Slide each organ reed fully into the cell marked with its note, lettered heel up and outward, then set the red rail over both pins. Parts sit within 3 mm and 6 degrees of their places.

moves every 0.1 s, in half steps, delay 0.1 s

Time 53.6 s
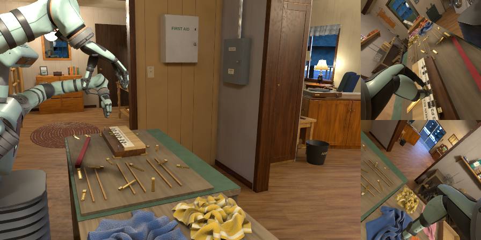C513 R451528437499600500592500540081t513490603i518589604m503590605e377519391 L398591633498600497435501576001t512471605i514451605m505462552e318557631

L420540544499528504500e485586504
L418562546499526504500e490608500
L423574543499520504500e489598494
L437574531500516502500e483558493
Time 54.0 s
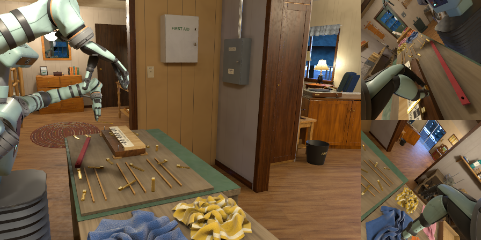C513 R451528437499600500592500540081t513490603i518589604m503590605e377519391 L380602644496600497453500588001t512471605i514451605m505462552e312577631

L455566513500512502500e481534493
L473552502
L486538498
L494522497
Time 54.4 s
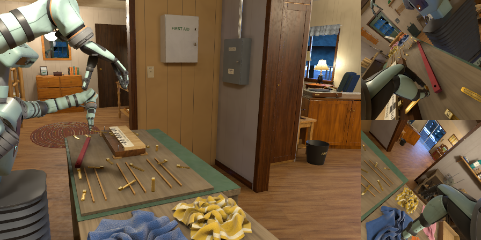C513 R451528437500600500592500540081t513490603i518589604m503590605e377519391 L371615647495600497459501591001t512471605i514451605m505462552e309583630

L496508497
hold
hold
hold
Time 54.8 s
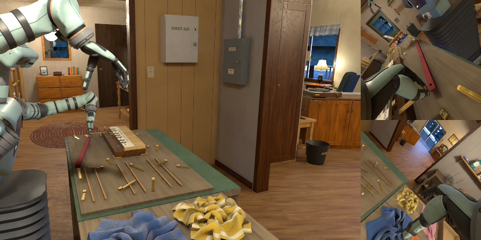C513 R451528437499600500592500540081t513490603i518589604m503590605e377519391 L371618647495600497459500591001t512471605i514451605m505462552e308585629

hold
L500496498
hold
hold
L504498501500496500500
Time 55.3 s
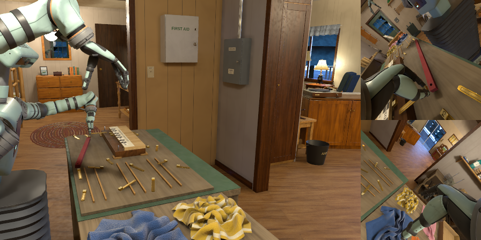C513 R451528437499600500592500540081t513490603i518589604m503590605e377519391 L371618647495600498459500591001t512471605i514451605m505462552e308585629

L509498505500492500500
L515496508500494500500
L519496509500496500500
L519498509
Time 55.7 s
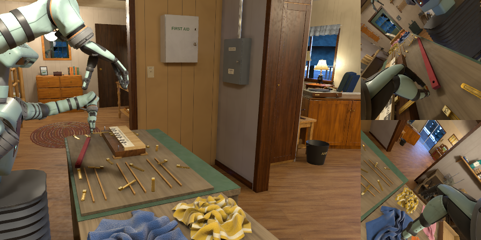C513 R451528437500600500592500540081t513490603i518589604m503590605e377519391 L374618648494600497456500590001t512471605i514451605m505462552e311585629

L517496507
hold
L502496498
hold
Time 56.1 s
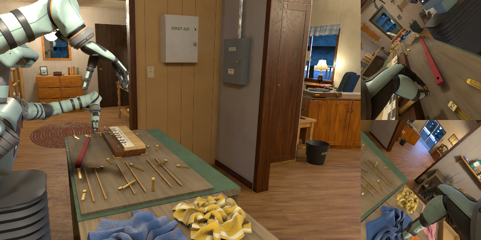C513 R451528437499600500592500540081t513490603i518589604m503590605e377519391 L377618650494600497455500589001t512471605i514451605m505462552e315585630

hold
L511498506
L524498512
L534496515
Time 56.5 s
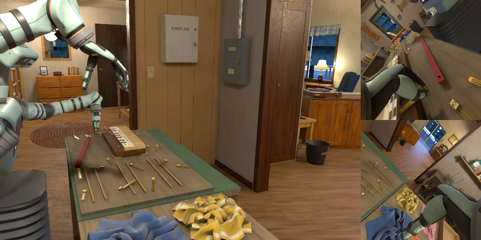C513 R451528437500600500592500540081t513490603i518589604m503590605e377519391 L380618651494600497455500589001t513471605i514451605m505462552e319585630

L540496516
L540498516502498498500
L540498516
L538496516
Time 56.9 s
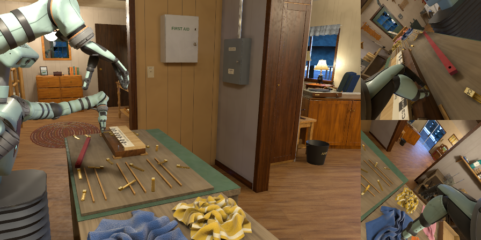C513 R451528437499600500592500540081t513490603i518589604m503590605e377519391 L388619655495600497455500589001t513471605i514451605m505462552e328584629

L536496516
L528496512
L517496507
L506496501
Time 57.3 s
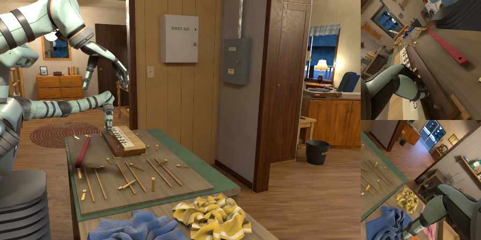C513 R452528437499600500592500540081t513490603i518589604m503590605e377519391 L395619658495600497454500589001t513471605i514451605m505462552e342581627

hold
hold
hold
L500496498t502492498i501507498
